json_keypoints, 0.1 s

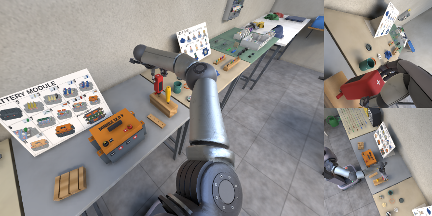R 521 -502 214, -11 -2 -99, 6 -100 2, 58, tips 13 4 104, 18 75 105, 4 74 105, -11 75 102. Base. Head -48 49. Camera 103 -61 644, 44 -49 -75, -75 -66 0
{"arm": {"points": [534.6, -499.6, 333.4, 519.2, -463.2, 213.5, 523.6, -541.4, 214.8], "thumb": [12.9, 3.7, 104.3], "index": [17.7, 74.7, 104.9], "middle": [3.5, 74.5, 105.4], "ring": [-10.9, 75.1, 101.9]}, "base": [0.0, 0.0, 0.000], "head": [-0.844, 0.847]}

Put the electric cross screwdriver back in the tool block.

{"arm": {"points": [525.9, -494.4, 364.3, 510.4, -455.2, 244.4, 515.0, -539.1, 245.8], "thumb": [12.9, 0.7, 104.3], "index": [17.8, 77.7, 104.9], "middle": [3.5, 77.4, 105.4], "ring": [-10.9, 78.1, 101.9]}, "base": [0.1, 0.1, 0.000], "head": [-0.842, 0.845]}
